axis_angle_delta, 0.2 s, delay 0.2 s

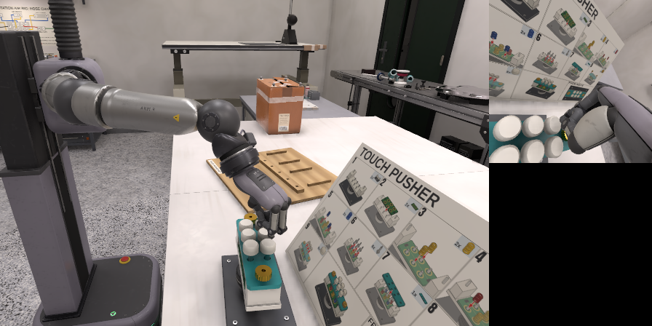R 493 -646 906, 0 1 -100, 68 -74 0, 0, tips 20 38 69, 14 43 105, 5 36 64, -9 34 56. Base. Camera 362 -1067 1220, 19 90 -39, 98 -20 2

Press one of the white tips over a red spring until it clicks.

position: -0.3 0.1 -0.5; rotation: -0.53 -0.85 -0.01 5.4; thumb: -0.1 0.0 -0.1; index: 0.0 -0.2 -0.1; middle: 0.0 0.0 -0.2; ring: 0.0 0.0 -0.1
base: 0.0 0.0 0.0
